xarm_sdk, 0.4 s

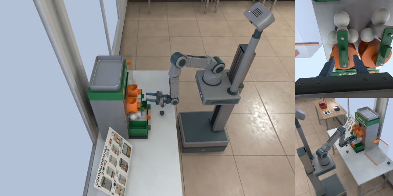R 626 183 261, 98 -4 19, 4 100 -3, 50. Base. Camera 661 1308 1547, -2 -65 -76, -100 4 -1
arm.set_servo_cartesian([625.9, 183.4, 261.0, -9.3, 78.9, -11.7])
arm.set_gripper_position(386)
base.move(0.0, 0.0, 0.0)

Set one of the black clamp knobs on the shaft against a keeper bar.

arm.set_servo_cartesian([619.7, 187.1, 243.7, -116.1, 79.5, -116.0])
arm.set_gripper_position(541)
